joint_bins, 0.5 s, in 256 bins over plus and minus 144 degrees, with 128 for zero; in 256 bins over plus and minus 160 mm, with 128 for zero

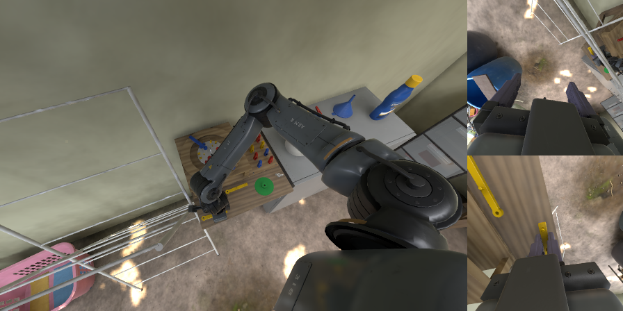R joints 73 30 -116 109 -61 -25 -67, 332 -139 46, 0 0 -100, -79 61 0, 13. L joints 167 46 -126 128 -82 53 159, 320 250 554, 0 0 -100, 0 -100 0, 94. Torso joints 529. Base. Head -55 62. Camera 197 -53 835, 27 -39 -88, -82 -58 0

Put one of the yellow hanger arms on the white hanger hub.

133 136 136 133 119 135 167 0 128 128 128 128 128 128 128 255 129 128 128 128 128 128
